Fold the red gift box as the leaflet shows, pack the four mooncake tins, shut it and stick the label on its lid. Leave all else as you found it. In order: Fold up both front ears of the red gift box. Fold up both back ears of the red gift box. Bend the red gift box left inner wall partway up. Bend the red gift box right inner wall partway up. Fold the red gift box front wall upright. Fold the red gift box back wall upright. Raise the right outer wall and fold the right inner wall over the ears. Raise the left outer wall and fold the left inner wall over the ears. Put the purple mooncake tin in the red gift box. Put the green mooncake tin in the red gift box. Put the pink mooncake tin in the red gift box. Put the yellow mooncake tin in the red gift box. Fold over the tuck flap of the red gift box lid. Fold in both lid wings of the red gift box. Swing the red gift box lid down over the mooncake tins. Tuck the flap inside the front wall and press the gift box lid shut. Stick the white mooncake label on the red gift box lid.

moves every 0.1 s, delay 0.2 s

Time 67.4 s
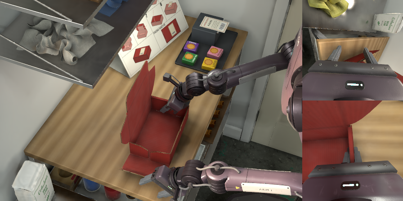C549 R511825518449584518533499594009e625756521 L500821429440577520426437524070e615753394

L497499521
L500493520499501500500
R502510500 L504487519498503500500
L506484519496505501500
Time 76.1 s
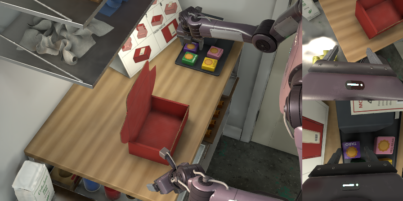C549 R544824607514595528593498463072e601747535 L509808430465582545580501560089e603747365

R501501499500500500500
R501501500
hold
R501501500500500500494
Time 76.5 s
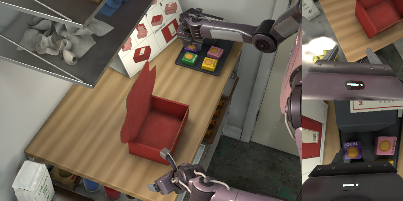C549 R544824607513595528593498463055e601746535 L509807430465582545580501560089e603747365

hold
R502499500
R501485498501499500500
R499469495502496501500
R495459483506487504500
R492457470509479506500
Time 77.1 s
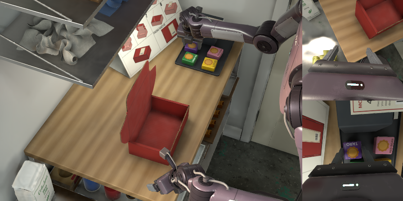C549 R544818606511595530594499466055e605748534 L509808430465582545580501560089e603747365

R491464456508474505500
R490474446506471503500
R490485440503471500500
R491494438500472497500
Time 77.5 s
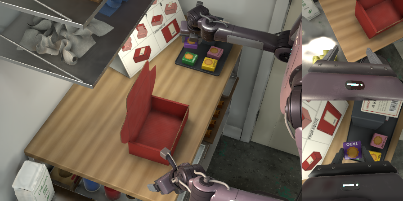C549 R540803588491591541600508503055e625754528 L510807430465582545580501560089e603747365

R492498438499472496500
R492499437499472496500
R492499436499473496500
R492498437499474497500
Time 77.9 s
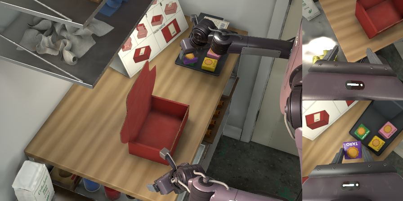C549 R536801561480592534590503544055e635755524 L509808430465582545580501560089e603747365

R490499438499475497500
R485499439499477497500
R479499442499481497500
R473500443499484498500
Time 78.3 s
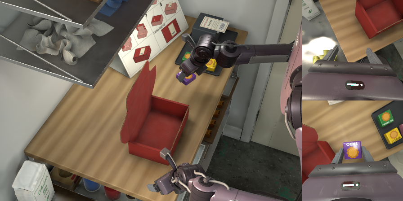C549 R531800533473593525567500574055e635755525 L509807430465582545580501560089e603747365

R469500445499487498500
R467500447499489499500
R466500448499490499500
R467500447499491499500
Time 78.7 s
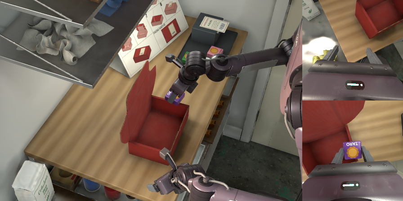C549 R517801509472594518550498587055e620755522 L509808430465582545580501560089e603747365

R467502449499491499500
R468507453499491499500
R476520468500493500500
R485533486
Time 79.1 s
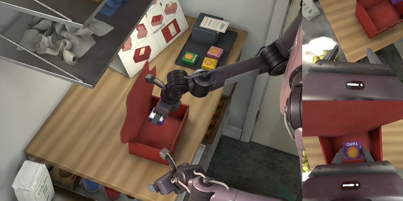C549 R502803486472595514537498593055e602753511 L509808430465582545580501560089e603747365

R493537499499499500500
R497534503
R500528503
R501522502500500501515e495498501
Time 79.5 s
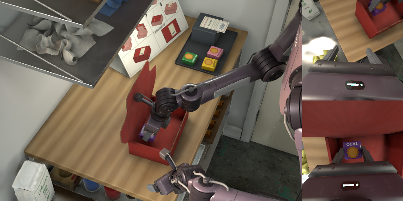C549 R497816482472595513534498594055e598751505 L509808430465582545580501560089e603747365

R501512501e496498504
hold
R502500501
hold
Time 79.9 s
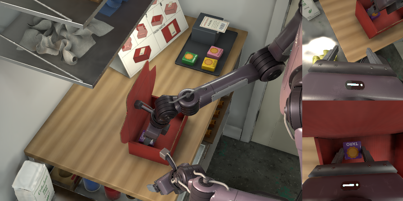C549 R497824483471595513534498594061e596750505 L509808430465582545580501560089e603747365

hold
R502498501
R504485500
R506468500500500501500
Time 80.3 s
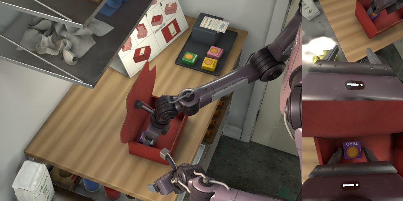C549 R497824483471595512534498594070e596750505 L509808430465582545580501560089e603747365

R512456504501500503500
R520452510502501506500
R528465524502501505500
R533483540502501502500
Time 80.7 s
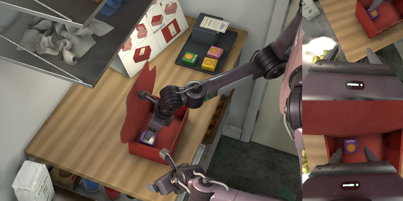C549 R502807485467593514535498594070e603753513 L509808430465582545580501560089e603747365

R534494550502501501500
R534498552
R534499551502501500500
R534499550502501500510
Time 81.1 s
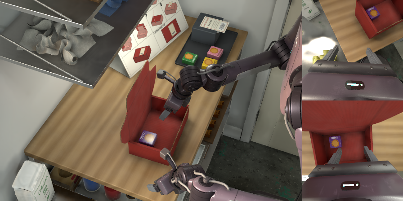C549 R516802504464592516536497593070e622755524 L509808430465582545580501560089e603747365

R531499551502501501500
R529500553502501501500
R525501555503501501500
R521503557503502501500
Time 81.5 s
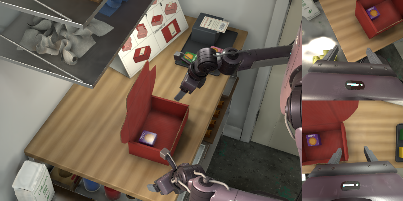C549 R528802524464591519537495593070e636754525 L509807430465582545580501560089e603747365

R515504558503503501500
R512505559504503501500
R511505560504502501500
R511505559504502502500
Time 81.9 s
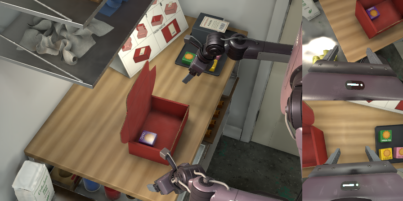C549 R537804552463590525540491591080e645754515 L509808430465582545580501560089e603747365

R511507555502502501500
R511509551500502500500e483502508
R511512542498502498500e481502510
R511514532496501496500
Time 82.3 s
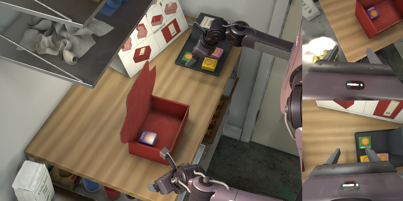C549 R541807577463589528542489590080e639756515 L509807430465582545580501560089e603747365

R508511519496500497500
R505505511497500498500
R503502504
hold
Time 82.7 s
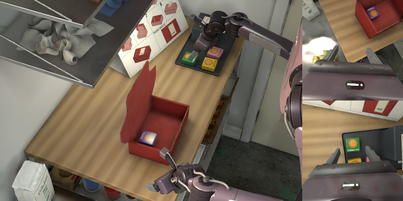C549 R544812587467591523542492590080e633756518 L509808430465582545580501560089e603747365

hold
hold
R497511503496500497492
R494522505492500495500
